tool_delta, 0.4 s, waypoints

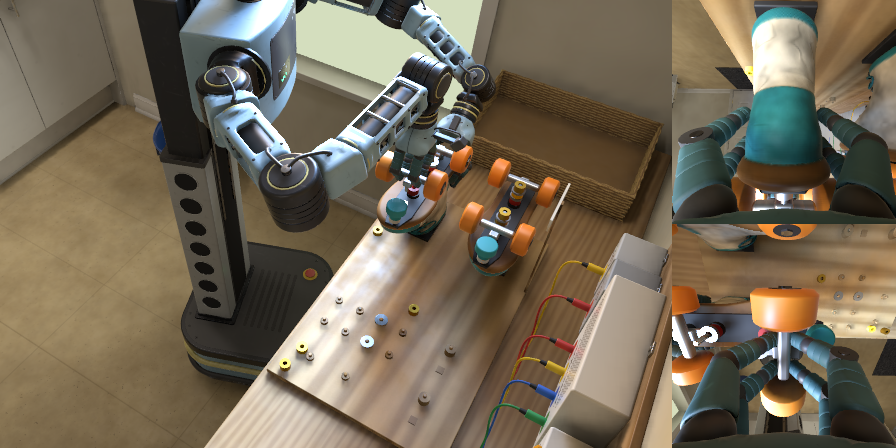R 164 838 869, 0 100 0, -49 0 -87, 7, tips 18 -11 130, 19 12 130, -19 11 131, -19 -12 130. L 244 962 1005, -42 57 -70, 86 0 -51, 66, tips 19 41 131, 19 -41 131, -19 -42 131, -19 42 131. Base. Camera 1118, 2 75 66, 100 -2 0

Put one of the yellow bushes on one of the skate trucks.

R499501506501498501493t500522487i500465476m500464475r500535476 L500500500500500500485t500471494i501543487m501543487r501457488 B500500500
